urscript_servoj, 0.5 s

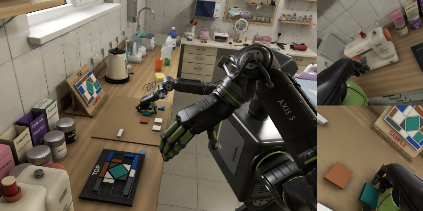R joints 115 126 -112 115 70 -58 11, 277 -569 13, 0 0 -100, 95 -31 0, 27, tips 16 17 107, 16 76 108, 6 44 74, -10 40 66, -21 39 59. L joints 144 51 -80 116 110 -105 69, 313 183 384, 0 0 -100, -100 0 0, 96, tips 15 12 123, 21 -106 124, 4 -106 125, -13 -107 122, -28 -104 102. Torso joints 389. Base. Camera 490 589 725, -21 -85 -48, -98 19 7
servoj([2.0019, 2.2003, -1.9491, 2.0126, 1.2161, -1.0198, 0.1973]) # right
rq_move(182) # right
set_thumb([0.016, 0.017, 0.107]) # right
set_index([0.016, 0.076, 0.108]) # right
set_middle([0.006, 0.044, 0.074]) # right
set_ring([-0.010, 0.040, 0.066]) # right
set_little([-0.021, 0.039, 0.059]) # right
servoj([2.5060, 0.8947, -1.4003, 2.0317, 1.9209, -1.8373, 1.2000]) # left
rq_move(0) # left
set_thumb([0.015, 0.012, 0.123]) # left
set_index([0.021, -0.106, 0.124]) # left
set_middle([0.004, -0.106, 0.125]) # left
set_ring([-0.013, -0.107, 0.122]) # left
set_little([-0.028, -0.104, 0.102]) # left
set_torso([0.389])
set_base([0.000, 0.000, 0.0000])

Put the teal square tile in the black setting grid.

rq_move(204) # right
set_thumb([0.016, 0.023, 0.106]) # right
set_index([0.017, 0.068, 0.106]) # right
set_middle([0.006, 0.044, 0.072]) # right
set_ring([-0.010, 0.040, 0.064]) # right
set_little([-0.021, 0.039, 0.058]) # right
set_base([0.000, 0.000, 0.0001])
